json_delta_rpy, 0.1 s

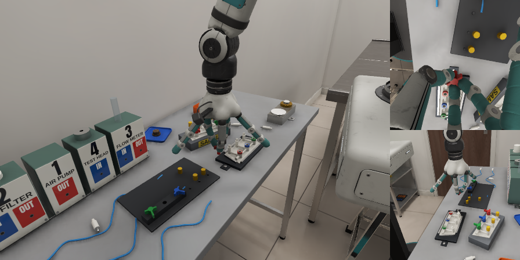R 430 8 102, 1 0 -100, 56 -83 0, 11, tips 0 -15 147, 113 -37 129, 8 10 148, -9 10 149, -113 -37 129. Camera 191 502 452, 47 -74 -49, -86 -51 -5

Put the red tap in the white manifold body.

{"arm": {"position": {"x": -3.3, "y": -10.5, "z": -0.6}, "rotation": {"roll": 0.2, "pitch": 0.1, "yaw": -11.8}, "grip": 0.00}}
